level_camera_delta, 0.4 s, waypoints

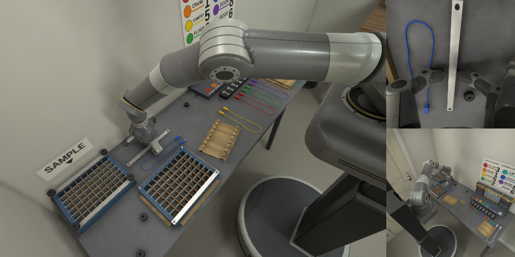R -251 745 524, -5 100 4, -75 -7 66, 22, tips 0 -24 158, 30 118 163, 0 21 160, -30 118 163. Base. Camera 1556, -6 77 64, 100 7 0

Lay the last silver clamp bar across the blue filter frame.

R495508508497500497499t500501500i500517483m500500500r500516483 B500500500
